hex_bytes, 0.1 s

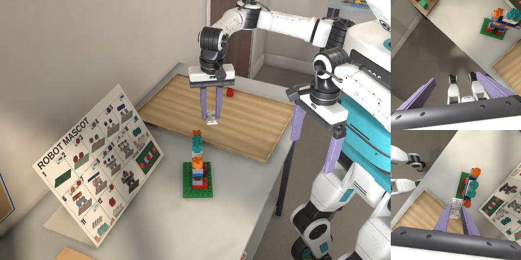R 46 784 1051, 1 100 0, -99 1 -11, 31. L 297 724 811, 0 100 0, -42 0 91, 128. Base. Camera 1001, 0 63 78, 100 0 0

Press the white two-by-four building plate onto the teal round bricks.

8D089A7F08067F583FFF7800800800800800800000800800800
